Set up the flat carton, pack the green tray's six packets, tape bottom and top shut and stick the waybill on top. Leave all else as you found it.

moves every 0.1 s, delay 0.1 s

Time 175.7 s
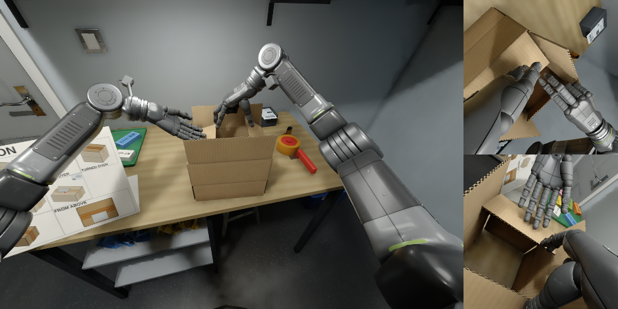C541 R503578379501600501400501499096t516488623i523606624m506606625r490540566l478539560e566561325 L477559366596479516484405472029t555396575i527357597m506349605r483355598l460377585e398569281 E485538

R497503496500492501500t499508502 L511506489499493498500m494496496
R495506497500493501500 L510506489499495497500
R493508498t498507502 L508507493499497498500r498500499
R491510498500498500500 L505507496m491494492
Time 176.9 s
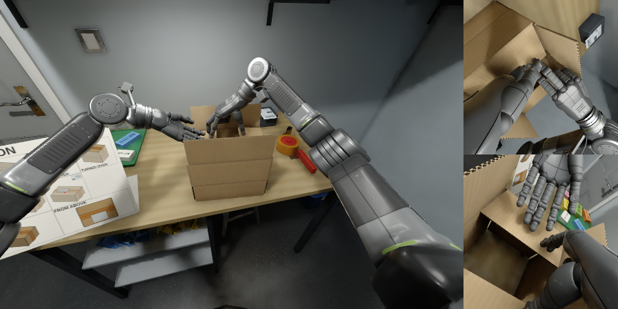C541 R497587378500600501401500489096t513491624i523606624m506606625r490540566l478539560e561565325 L477556362594478525486406470031t555396575i527357597m496345600r482355597l460377585e393569277 E485538

R499505498 L485478492506503507500m508499499
Rt501502501 L490488493509505510500
L494495494510506512500e497488499
Rt502502501 L495498494511507513500m501498498e497489499
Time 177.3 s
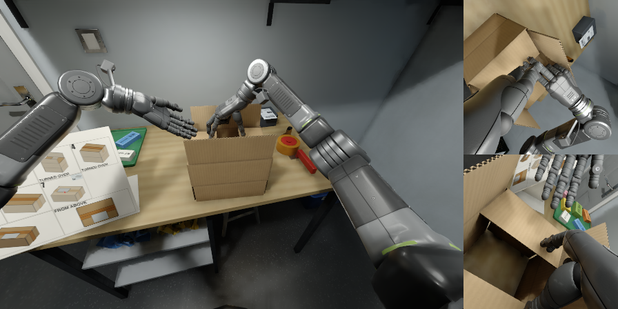C541 R496588378500600501401500489096t513490623i523606624m506606626r490540566l478539560e562566325 L472550360597486518494407463030t555396575i527357597m504347602r482355597l460377585e391563277 E485538

L496500493512507513500e498490500
Rt502501501m501502500 L497502492513508514500m500498497
L498502492513508514500m500500499
Rt502501500 L499503492513507514500m500501501
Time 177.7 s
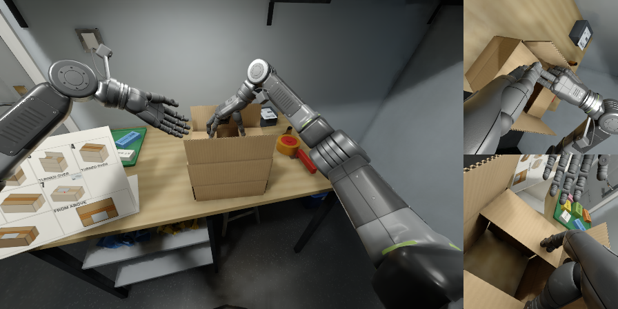C541 R496588378500600501401500489096t514489623i523606624m507606626r490540566l478539560e562566325 L471551357600502507506415448031t555396575i527357597m504345600r482355597l460377585e390560276 E485538

Rm500502499 L499503492513507515500m500502502
Rt503500500m500503499 L499503492513508515500
L499502492513508515500m500501501
L499503492513508514500
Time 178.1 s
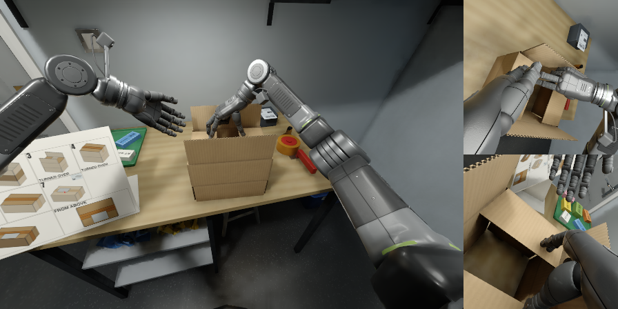C541 R496588378500600501401500489096t514489623i523606624m507606625r490540566l478539560e562566325 L470553354598519500515426435030t555396575i527357597m504347602r482355597l460377585e389558276 E485538

Rt503500500 L499503492513507514500
Rt503499500 L499503491513507515500
L500503491513507515500
Rt503499499 L500503491513508515500
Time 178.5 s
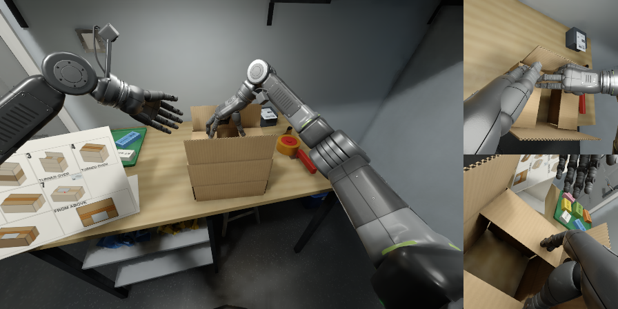C541 R496588378500600501401500489096t515489623i523606624m507607625r490540566l478539560e562566325 L470555351591541495521445419030t555396575i527357597m504347602r482355597l460377585e388555274 E485538

Rm500501501 L500503492513508514500
Rt502498499 L500503492513508514500
Rt501496498m500500501 L500503491513507514500e496492496
L500503491513507515500
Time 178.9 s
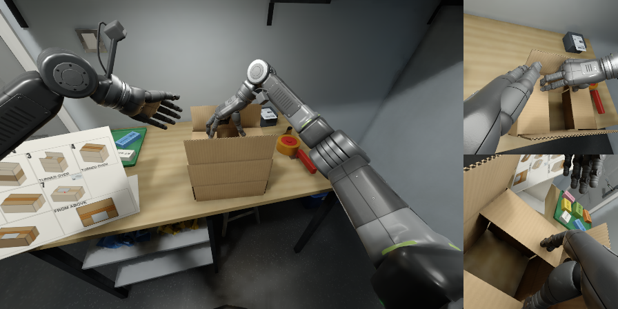C541 R496588378500600501401500489096t516488622i523606624m507607626r490540566l478539560e562566325 L469558348581559495521464409030t555396575i527357597m504347602r482355597l460377585e387553273 E485538

L500503491513508515500
Rt500497499 L501504491513508514500
L500504491513508514500
L500504490513507514500
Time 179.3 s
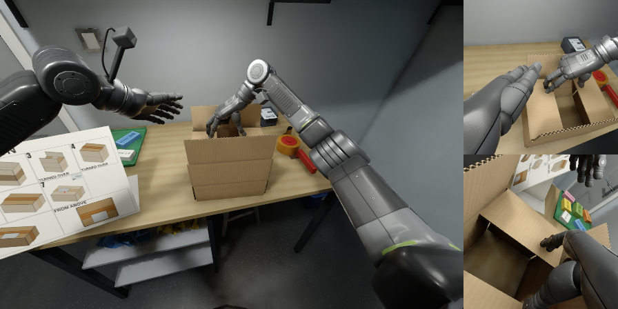C541 R496588378500600501401500489096t516485620i523606624m506607626r490540566l478539560e562566325 L469559345569573499517483403030t555396575i527357597m504347602r482355597l460377585e386551272 E485538

Rt500499500m500501499 L501504490513507515500
L501504490513507515500
L501504491513508514500
Rt499501500 L501504491513507514500
